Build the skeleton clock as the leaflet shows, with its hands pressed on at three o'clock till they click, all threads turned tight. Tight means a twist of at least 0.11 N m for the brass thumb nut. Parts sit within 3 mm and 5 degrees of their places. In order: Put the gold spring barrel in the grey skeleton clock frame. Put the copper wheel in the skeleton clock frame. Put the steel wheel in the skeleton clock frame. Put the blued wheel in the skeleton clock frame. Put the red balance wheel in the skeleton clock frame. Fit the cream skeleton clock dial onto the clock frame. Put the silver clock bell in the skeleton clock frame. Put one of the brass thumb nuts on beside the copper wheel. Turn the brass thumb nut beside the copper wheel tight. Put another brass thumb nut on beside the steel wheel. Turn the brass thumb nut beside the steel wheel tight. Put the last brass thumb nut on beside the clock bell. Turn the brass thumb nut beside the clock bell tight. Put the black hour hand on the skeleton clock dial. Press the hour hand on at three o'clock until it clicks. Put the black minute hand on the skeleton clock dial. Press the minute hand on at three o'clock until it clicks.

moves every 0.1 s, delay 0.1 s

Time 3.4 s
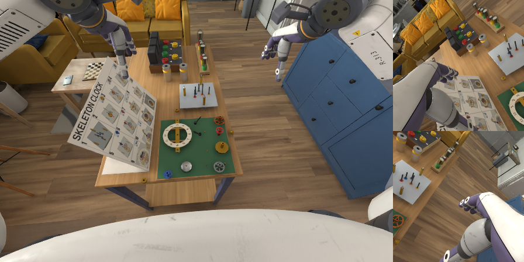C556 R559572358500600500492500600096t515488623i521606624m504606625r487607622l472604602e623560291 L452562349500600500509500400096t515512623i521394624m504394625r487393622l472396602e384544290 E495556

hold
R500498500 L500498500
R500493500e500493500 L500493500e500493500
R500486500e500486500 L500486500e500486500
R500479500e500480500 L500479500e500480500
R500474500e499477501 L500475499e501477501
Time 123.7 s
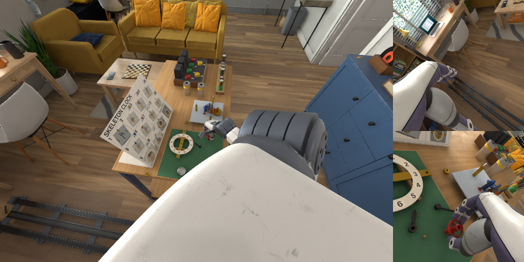C555 R518680366500600500464500593030t515524624i524569625m506568625r490540563l479539556e576624277 L381563276500600500578500438096t515512623i521394624m504394625r487393622l472396602e376544186 E448555

R500488500e506497503
R500486500r500501497l500501498
R500485500
R500485500
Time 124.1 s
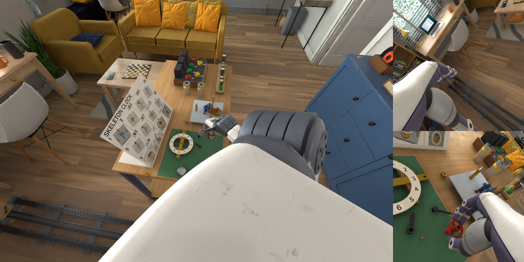C555 R518675366500600500464500593030t515523624i524568625m506568625r490540559l479540554e578622278 L380562276500600500578500438096t515512623i521394624m504394625r487393622l472396602e376544186 E448555

R500490500r499501499l500501499
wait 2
Rr500501499
hold
R500491502500497500500
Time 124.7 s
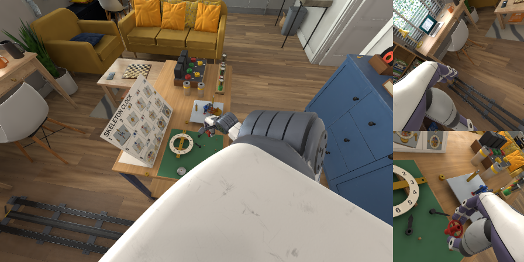C555 R518671366500600500464500593030t515523624i524568625m506568625r490541558l479541552e579622279 L381562276500600500578500438096t515512623i521394624m504394625r487393622l472396602e376544186 E448555

R499476507500490500500
R498465518501484500500
R496467532500481500500
R495476543500480500500
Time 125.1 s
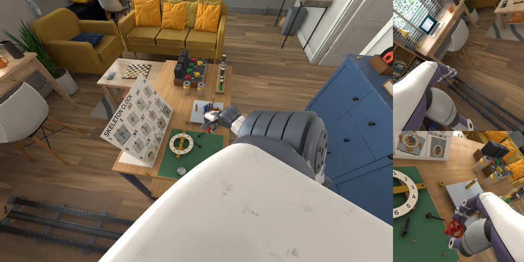C555 R518663369500600501453500588030t515523624i524568625m506568625r490542557l479541552e584617286 L381562276500600500578500438096t515512623i521394624m504394625r487393622l472396602e376544187 E448555

R494485550500480500500
R494493553500480500500
R494498554500480500500
R494500552501481500500
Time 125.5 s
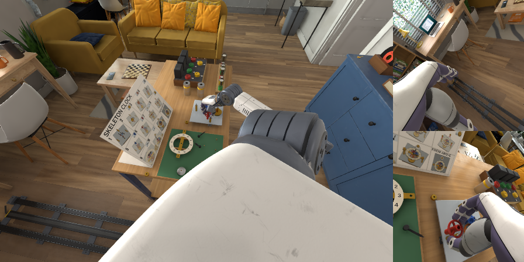C555 R515657388501600500430500572030t515523624i524568625m506568625r490542557l479541552e587606310 L381562276500600500578500438096t515512623i521394624m504394625r487393622l472396602e376544186 E448555

R494502549501482500500
R496506539501485500500
R498509526501489501500
R499510513500493500500
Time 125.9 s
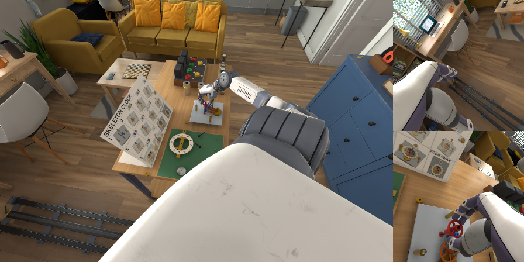C555 R513657407501600501415500552030t515523624i524568625m506568625r490542557l479541552e579599329 L381562276500600500578500438096t515512623i521394624m504394625r487393622l472396602e376544186 E448555

R499505505500497500500
hold
hold
hold
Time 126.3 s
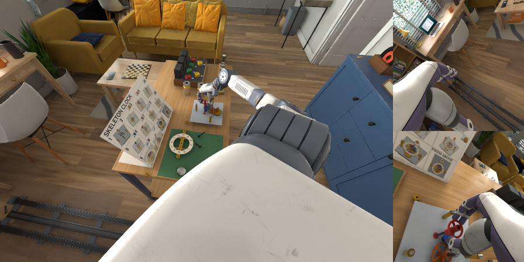C555 R513660411500600501412500547030t515523624i524568625m506568625r490542557l479541552e575600332 L381562276500600500578500438096t515512623i521394624m504394625r487393622l472396602e376544186 E448555

R500503500
R500506500
R500507500
R500505500
